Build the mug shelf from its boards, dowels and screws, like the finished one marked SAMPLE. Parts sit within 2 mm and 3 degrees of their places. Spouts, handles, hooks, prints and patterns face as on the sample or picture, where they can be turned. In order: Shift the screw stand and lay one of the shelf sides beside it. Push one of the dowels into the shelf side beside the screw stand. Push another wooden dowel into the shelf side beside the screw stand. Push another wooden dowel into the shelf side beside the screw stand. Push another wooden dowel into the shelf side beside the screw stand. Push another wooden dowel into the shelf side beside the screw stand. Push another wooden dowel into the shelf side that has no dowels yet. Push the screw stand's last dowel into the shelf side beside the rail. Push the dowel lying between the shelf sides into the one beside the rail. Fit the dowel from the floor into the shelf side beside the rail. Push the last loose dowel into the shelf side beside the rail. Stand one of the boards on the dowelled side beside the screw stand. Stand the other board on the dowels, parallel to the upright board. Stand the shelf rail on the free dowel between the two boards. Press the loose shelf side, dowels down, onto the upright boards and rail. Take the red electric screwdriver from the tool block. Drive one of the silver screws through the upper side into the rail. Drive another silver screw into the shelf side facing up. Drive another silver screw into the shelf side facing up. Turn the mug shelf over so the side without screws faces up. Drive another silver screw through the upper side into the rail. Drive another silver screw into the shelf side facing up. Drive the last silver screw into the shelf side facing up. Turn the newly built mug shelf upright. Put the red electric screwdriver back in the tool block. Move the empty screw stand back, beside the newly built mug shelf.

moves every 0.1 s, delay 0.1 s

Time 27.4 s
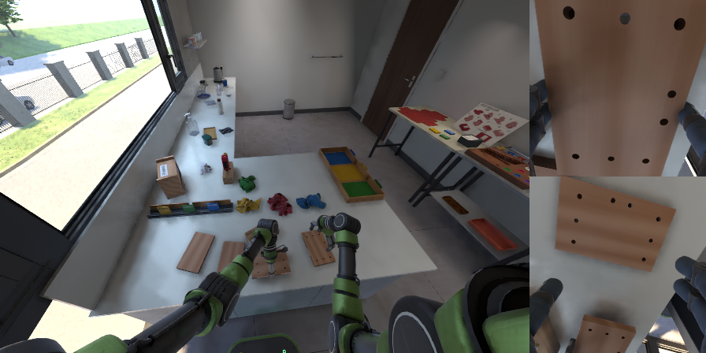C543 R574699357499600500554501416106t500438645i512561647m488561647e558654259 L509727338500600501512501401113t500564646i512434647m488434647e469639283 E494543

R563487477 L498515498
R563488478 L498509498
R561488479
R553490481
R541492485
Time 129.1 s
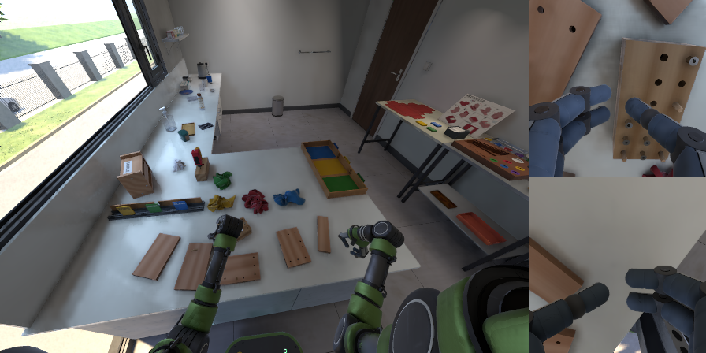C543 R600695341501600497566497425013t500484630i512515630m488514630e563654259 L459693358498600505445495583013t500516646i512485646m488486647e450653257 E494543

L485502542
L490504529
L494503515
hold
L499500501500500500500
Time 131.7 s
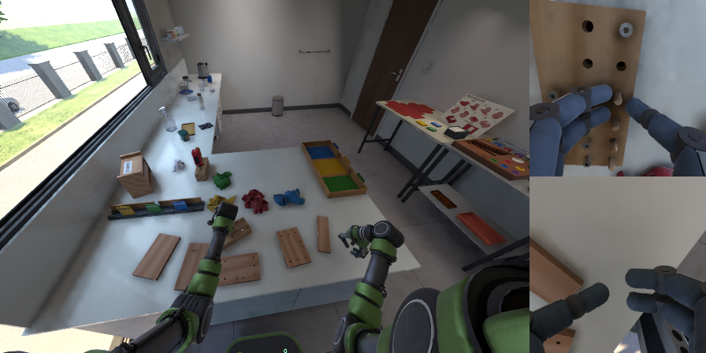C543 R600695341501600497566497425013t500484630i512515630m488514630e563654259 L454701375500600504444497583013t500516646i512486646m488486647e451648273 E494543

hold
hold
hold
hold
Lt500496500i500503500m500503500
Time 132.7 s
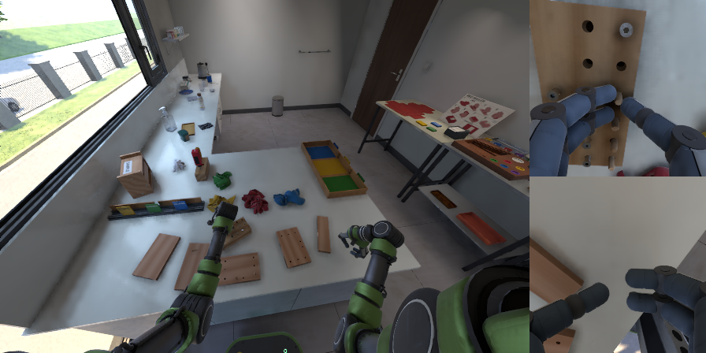C543 R600695341501600497566497425013t500484630i512515630m488514630e563654259 L454701375500600504444497583003t500511646i512490647m488491647e451648273 E494543

Lt500498499i500502499m500501499
Lt500495497i500505498m500502498
hold
Lt500494498i500506498m500502499
Lt500496499
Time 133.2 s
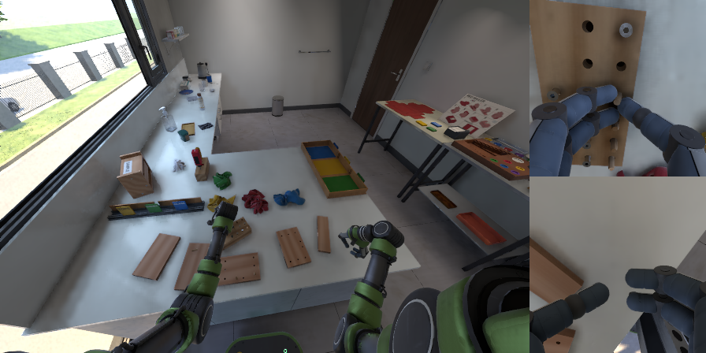C543 R600695341501600497566497425013t500484630i512515630m488514630e563654259 L453701375500600504444497583000t500508645i512491647m488495645e451648273 E494543

hold
hold
hold
hold
hold
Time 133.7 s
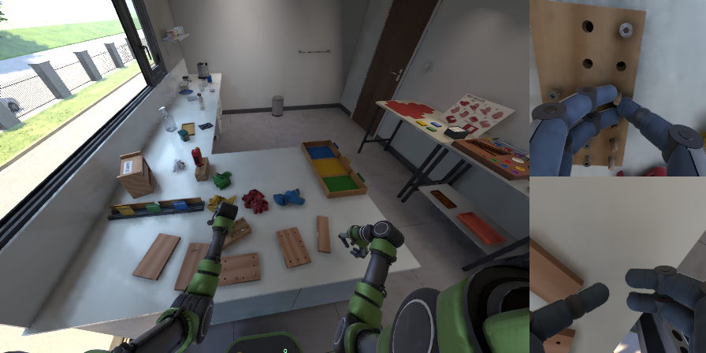C543 R600695341501600497566497425013t500484630i512515630m488514630e563654259 L453700375500600504444497583000t500508645i512491647m488496645e451648273 E494543

hold
hold
hold
hold
hold
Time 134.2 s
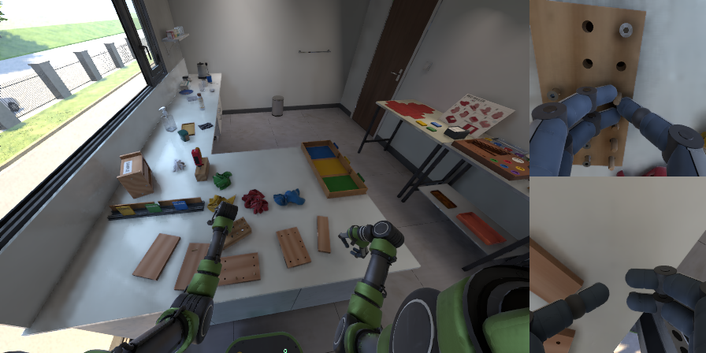C543 R600695341501600497566497425013t500484630i512515630m488514630e563654259 L453700375500600504444497583000t500508645i512491647m488496645e451648273 E494543

L499496499
L499492499
L499488499
L499486499
L499486499
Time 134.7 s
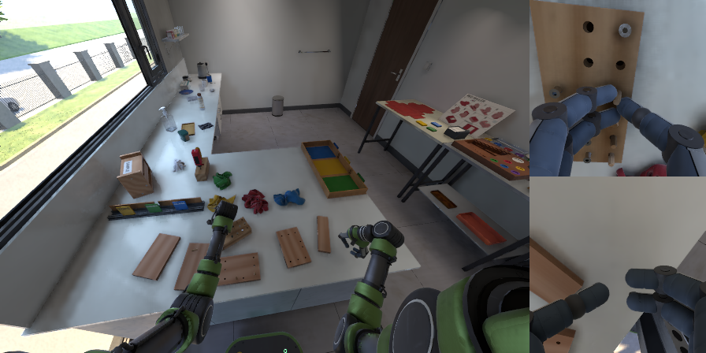C543 R600695341501600497566497425013t500484630i512515630m488514630e563654259 L453699375500600504444497583000t500508645i512491647m488496645e451648273 E494543

L499485499
L500486499
L500486497
L500487491
L501490483499500500500
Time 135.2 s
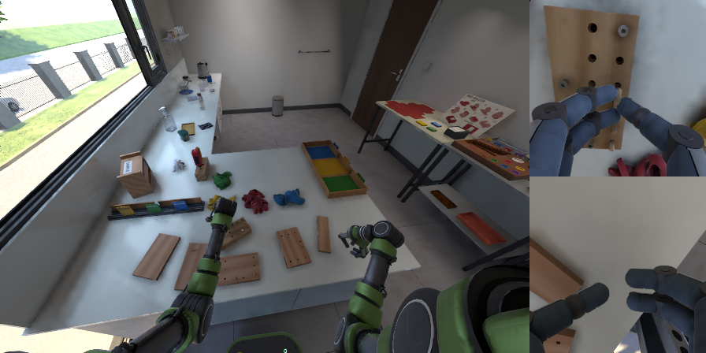C543 R600695341501600497566497425013t500484630i512515630m488514630e563654259 L453693375500600504444497583000t500508645i512491647m488496645e451648273 E494543

L501494475
L502497470498500500500
L502498468i500507497
L502499467498500500500
L502500467
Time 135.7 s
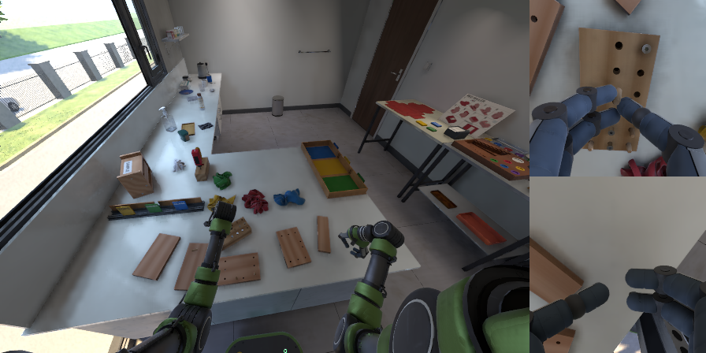C543 R600695341501600497566497425013t500484630i512515630m488514630e563654259 L454690366500600502444498583000t500508645i512491647m488496645e450650266 E494543

L502500467498500499500
L503500467
L503500467498500500500
L503500467498500500500
L502499467498500500500
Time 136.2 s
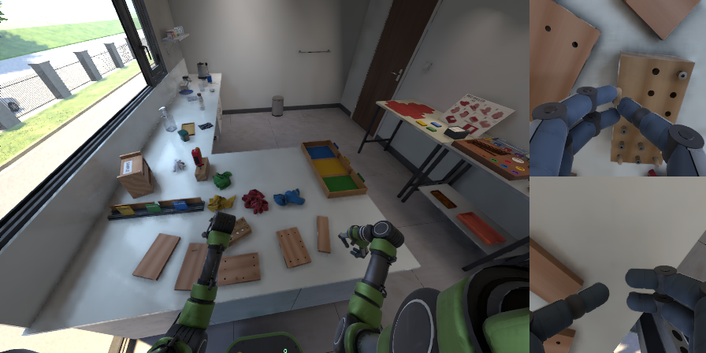C543 R600695341501600497566497425013t500484630i512515630m488514630e563654259 L455691353501600500444500583000t500508645i512491647m488496645e449653255 E494543

L502499467
L502500467498500500500
L502500467
L502500467498500500500
L502500468498500500500
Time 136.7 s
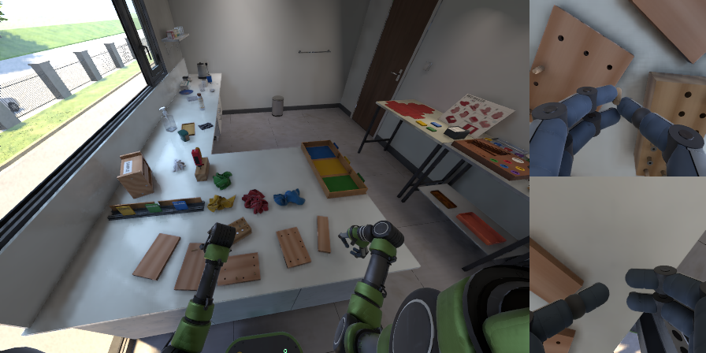C543 R600695341501600497566497425013t500484630i512515630m488514630e563654259 L457691339500600498444502583000t500508645i512491647m488496645e447655244 E494543

L503500468
L503501468498500500500
L502502468498500499500
L502506469
L502511472
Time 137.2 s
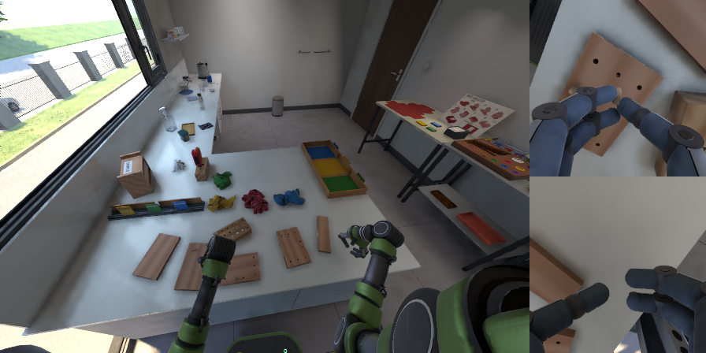C543 R600695341501600497566497425013t500484630i512515630m488514630e563654259 L458691326500600496444504583000t500508645i512491647m488496645e444655233 E494543

L502517478499500500500
L501522484
L500525491499500500500
L500524495
L499516499
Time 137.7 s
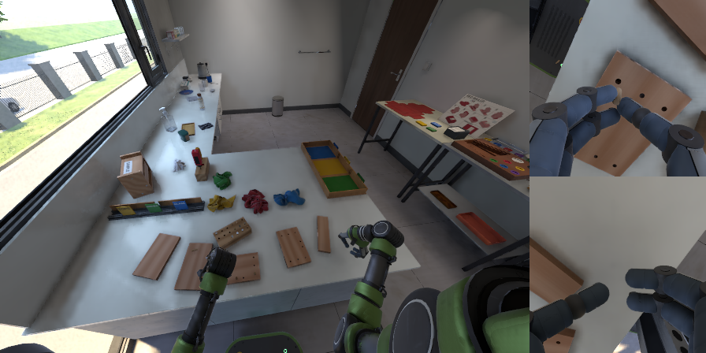C543 R600695341501600497566497425013t500484630i512515630m488514630e563654260 L458698318501600494444505583000t500508645i512491647m488496645e442654225 E494543

hold
L499502499
hold
hold
L500501499
L500504499
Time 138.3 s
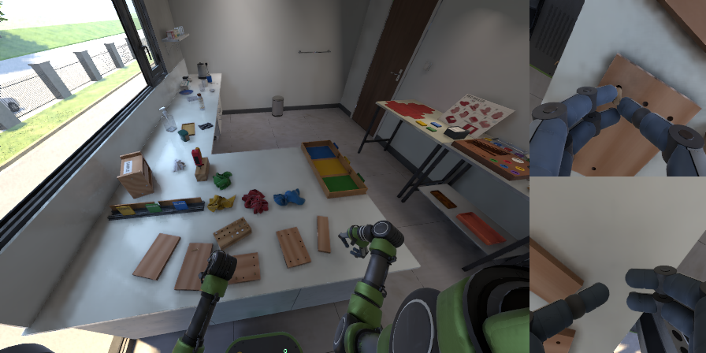C543 R600695341501600497566497425013t500484630i512515630m488514630e563654259 L458702318501600494444505583000t500508645i512491647m488496645e441654224 E494543

L500505499
L500506499
L499505499
L499506499
hold
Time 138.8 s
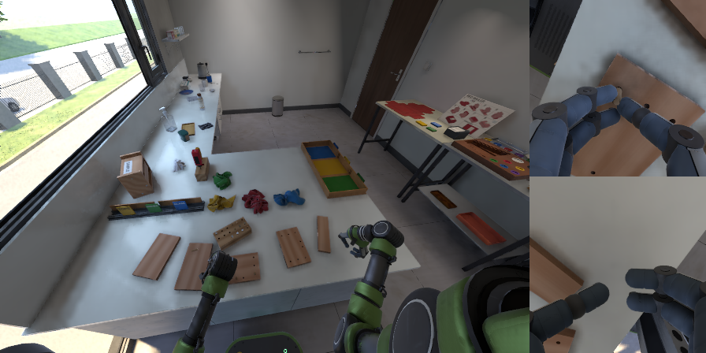C543 R600695341501600497566497425013t500484630i512515630m488514630e563654259 L459704318501600494445505583000t500508645i512491647m488496645e441654224 E494543

hold
hold
hold
hold
Lt500498499i500506498
